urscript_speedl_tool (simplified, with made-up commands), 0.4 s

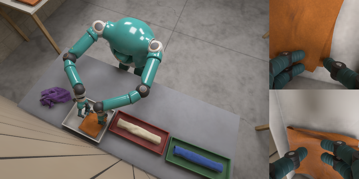R -351 1048 265, -3 87 -50, 38 47 80, 20, tips 0 -19 145, 12 18 147, -12 18 147. L -211 1088 243, -2 100 -9, 28 9 96, 27, tips 0 23 145, 12 -22 146, -12 -22 146. Base. Camera 1116, 2 91 42, 100 -2 0

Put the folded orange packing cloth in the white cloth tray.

right: speedl(in_tool([0.000, 0.000, 0.000, 0.00, 0.00, 0.00]), a=5)
right: rq_move(215)
right: set_thumb([0.000, 0.000, 0.000])
right: set_index([0.000, 0.000, 0.000])
right: set_middle([0.000, 0.000, 0.000])
left: speedl(in_tool([0.000, 0.001, 0.012, 0.00, 0.00, 0.00]), a=5)
left: rq_move(199)
left: set_thumb([0.000, 0.000, 0.000])
left: set_index([0.000, 0.000, 0.000])
left: set_middle([0.000, 0.000, 0.000])
set_base([0.000, 0.000, 0.000])
